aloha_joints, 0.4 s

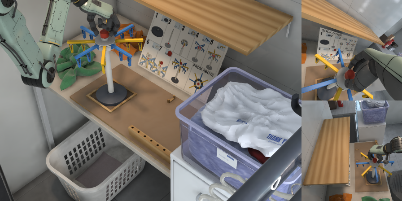R joints -47 13 120 -37 -113 48, 475 269 360, 0 0 -100, 93 -37 0, 38, tips 20 27 149, 31 84 150, 7 84 150, -13 50 71. Torso joints 840. Camera 22 -1264 1437, 28 68 -68, 91 -41 -3
[-0.824, 0.222, 2.096, -0.651, -1.967, 0.838, 0.33, 0.020, 0.027, 0.149, 0.031, 0.084, 0.150, 0.007, 0.084, 0.150, -0.013, 0.050, 0.071, 0.840]

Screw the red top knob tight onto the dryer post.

[-0.793, 0.186, 2.147, -0.562, -1.896, 0.700, 0.35, 0.020, 0.026, 0.149, 0.031, 0.085, 0.150, 0.008, 0.085, 0.150, -0.013, 0.048, 0.078, 0.840]
